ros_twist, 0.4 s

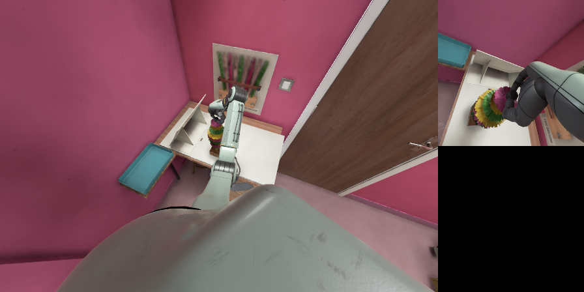R 501 -520 365, 0 0 -100, 99 -13 0, 10, tips 22 35 129, 24 76 130, 8 52 80, -13 49 71. Base. Head -49 55. Camera 77 -55 997, 38 -43 -82, -75 -66 0

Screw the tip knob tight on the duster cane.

twist: {linear: {x: -0.006, y: 0.001, z: -0.002}, angular: {x: 0.01, y: 0.01, z: -1.55}}
gripper: {position: 0.000}
thumb: {thumb_x: 0.000, thumb_y: 0.000, thumb_z: 0.000}
index: {index_x: 0.000, index_y: 0.000, index_z: 0.000}
middle: {middle_x: 0.000, middle_y: 0.003, middle_z: -0.005}
ring: {ring_x: 0.000, ring_y: 0.002, ring_z: -0.005}
cmd_vel: {linear: {x: 0.000, y: 0.000}, angular: {z: 0.000}}
head: {pan: 0.00, tilt: 0.00}
